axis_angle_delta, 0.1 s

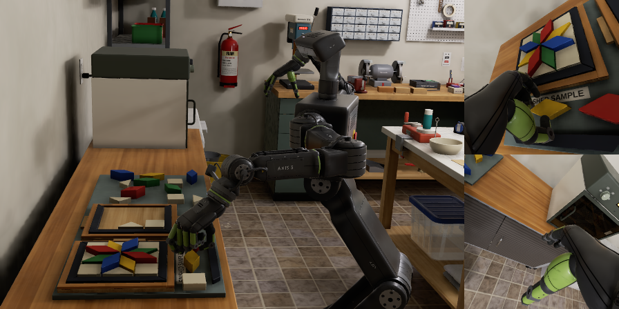R 248 -320 261, -1 0 -100, 97 26 -1, 96, tips 15 -12 123, 21 106 124, 4 106 125, -13 107 122, -28 104 102. L 184 753 42, 0 0 -100, -69 -72 0, 22, tips 17 -22 107, 17 -73 108, 6 -44 74, -10 -40 66, -22 -39 60. Base. Camera -285 1931 615, 30 -92 -25, -95 -32 4

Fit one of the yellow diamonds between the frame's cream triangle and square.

right position: 0.0 0.0 0.0; rotation: 0.11 0.99 -0.05 0.1; thumb: 0.0 0.0 0.0
left position: 0.1 0.0 -0.3; gripper: 2.2; thumb: 0.0 0.0 0.0; index: 0.0 0.0 0.0; middle: 0.0 0.0 0.0; ring: 0.0 0.0 0.0; little: 0.0 0.0 0.0
base: 0.0 0.0 0.0
